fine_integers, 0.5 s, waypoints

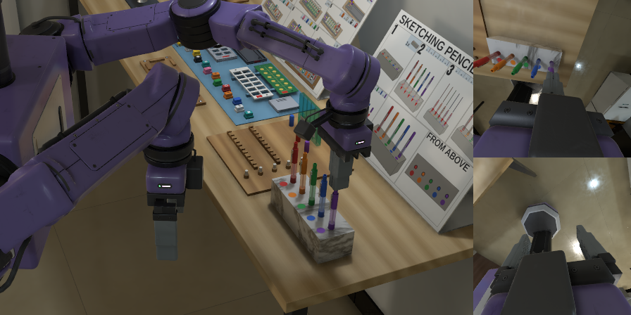R 341 -202 246, 0 0 -100, 0 -100 0, 94. L 607 44 159, 0 -1 -100, 42 -91 0, 1. Base. Camera 442 -1065 953, -1 83 -56, 100 2 2
34110,-20173,24558,-31405,-28,-14,9400,60683,4394,15941,30644,6684,-19,57,0,0,0

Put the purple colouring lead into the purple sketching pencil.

34077,-20180,24568,-31405,-28,-20,9400,60671,4371,15919,30640,6680,-6,1576,-8,-2,-5
